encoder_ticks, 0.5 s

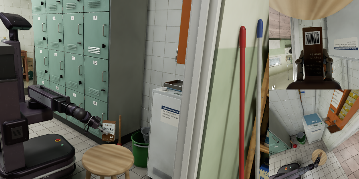R joints 83 49 49 47 -48 -57, 235 -693 650, 61 -60 -51, 71 71 1, 37. Torso joints 250. Camera -434 -1695 1238, 63 73 -26, 76 -65 5
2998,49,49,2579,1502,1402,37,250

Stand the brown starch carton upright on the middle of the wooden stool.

2999,49,49,2592,1507,1393,31,208
